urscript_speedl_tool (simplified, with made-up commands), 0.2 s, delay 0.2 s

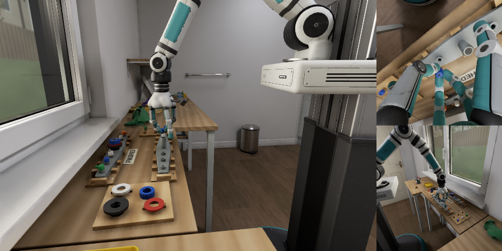R -103 218 774, 0 100 1, -99 0 -12, 9, tips 0 -11 146, 90 -29 145, 7 11 147, -8 12 146, -96 -31 143. Base. Camera 300, 0 25 97, 100 0 0

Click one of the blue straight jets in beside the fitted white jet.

speedl(in_tool([0.002, -0.003, 0.005, 0.00, 0.00, 0.00]), a=5)
rq_move(223)
set_thumb([0.000, 0.000, 0.000])
set_index([0.000, 0.000, 0.000])
set_middle([0.000, 0.000, 0.000])
set_ring([0.000, 0.000, 0.000])
set_little([0.000, 0.000, 0.000])
set_base([0.000, 0.000, 0.00])
